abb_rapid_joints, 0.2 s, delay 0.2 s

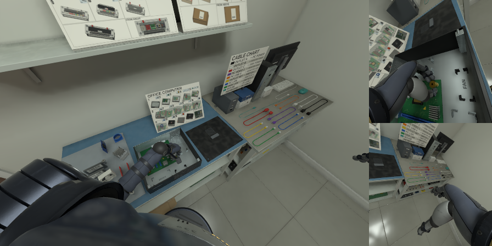R joints 82 102 -73 129 -101 64 -149, 410 -409 434, 0 0 -100, 100 0 0, 96, tips 15 -12 123, 21 106 124, 4 106 125, -13 107 122, -28 104 102. L joints -8 18 -12 103 15 -61 1, 423 212 44, -12 3 -99, -96 24 12, 23, tips 15 -28 124, 24 -66 126, 6 -66 126, -10 -40 66, -21 -39 60. Torso joints 880. Base. Camera 123 29 787, 60 24 -76, 37 -93 0
T_ROB_R: MoveAbsJ [81.9,101.6,-72.7,129.0,-101.2,63.8,-148.6], vmax, fine, tool0;
T_ROB_R: g_MoveTo 96.0;
T_ROB_R: Set_thumb [15.0,-12.0,123.1];
T_ROB_R: Set_index [21.1,105.6,124.2];
T_ROB_R: Set_middle [4.0,106.3,125.3];
T_ROB_R: Set_ring [-12.5,106.7,121.6];
T_ROB_R: Set_little [-28.2,104.4,102.2];
T_ROB_L: MoveAbsJ [-7.6,17.5,-12.0,102.6,14.8,-61.3,1.4], vmax, fine, tool0;
T_ROB_L: g_MoveTo 23.2;
T_ROB_L: Set_thumb [14.7,-27.9,124.2];
T_ROB_L: Set_index [24.0,-66.3,125.7];
T_ROB_L: Set_middle [6.1,-66.0,125.7];
T_ROB_L: Set_ring [-9.5,-40.4,66.1];
T_ROB_L: Set_little [-21.0,-39.3,59.6];
Set_torso [879.6];
Set_base [0.0,0.0,0.0];

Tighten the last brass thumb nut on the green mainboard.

T_ROB_R: MoveAbsJ [81.9,101.5,-72.6,129.0,-101.3,63.9,-148.5], vmax, fine, tool0;
T_ROB_L: MoveAbsJ [-7.3,17.9,-12.4,102.4,15.5,-61.2,0.5], vmax, fine, tool0;
T_ROB_L: g_MoveTo 0.0;
T_ROB_L: Set_thumb [16.0,-38.6,122.1];
T_ROB_L: Set_index [23.1,-58.3,124.3];
T_ROB_L: Set_middle [6.0,-58.7,123.8];
T_ROB_L: Set_ring [-9.5,-40.4,64.6];
T_ROB_L: Set_little [-21.2,-39.4,59.3];
